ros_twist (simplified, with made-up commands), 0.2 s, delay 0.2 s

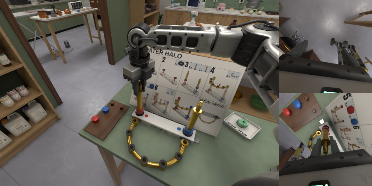R 476 -184 1015, 0 0 -100, 37 -93 0, 27. L 342 455 1150, 0 0 -100, 0 -100 0, 110. Base. Head -23 41. Camera 117 -33 1345, 69 -29 -66, -39 -92 0

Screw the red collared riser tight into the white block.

right_twist: {linear: {x: 0.002, y: -0.006, z: -0.001}, angular: {x: 0.00, y: 0.00, z: -2.11}}
right_gripper: {position: 0.000}
left_twist: {linear: {x: 0.000, y: 0.000, z: 0.000}, angular: {x: 0.00, y: 0.00, z: 0.00}}
left_gripper: {position: 0.110}
cmd_vel: {linear: {x: 0.000, y: 0.000}, angular: {z: 0.00}}
head: {pan: 0.00, tilt: 0.00}
